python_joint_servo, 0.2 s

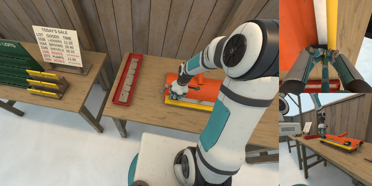R joints -7 22 125 0 33 -116, 480 49 108, 0 0 -100, -55 84 0, 9, tips 0 -18 147, 10 -4 147, 5 7 146, -7 9 148, -18 -6 146. Torso joints 751. Base. Camera 10 201 833, 52 10 -85, 20 -98 0
arm.servo_j([-0.115, 0.391, 2.179, -0.003, 0.574, -2.032])
arm.gripper.move(0.009)
arm.move_thumb(0.000, -0.018, 0.147)
arm.move_index(0.010, -0.004, 0.147)
arm.move_middle(0.005, 0.007, 0.146)
arm.move_ring(-0.007, 0.009, 0.148)
arm.move_little(-0.018, -0.006, 0.146)
torso.move(0.751)
base.move(0.000, 0.000, 0.000)

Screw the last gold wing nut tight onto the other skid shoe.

arm.servo_j([-0.117, 0.392, 2.181, -0.003, 0.564, -1.759])
arm.gripper.move(0.000)
arm.move_thumb(0.000, -0.005, 0.139)
arm.move_index(-0.010, 0.003, 0.134)
arm.move_middle(-0.006, -0.008, 0.134)
arm.move_ring(0.006, -0.008, 0.134)
arm.move_little(0.000, -0.004, 0.136)
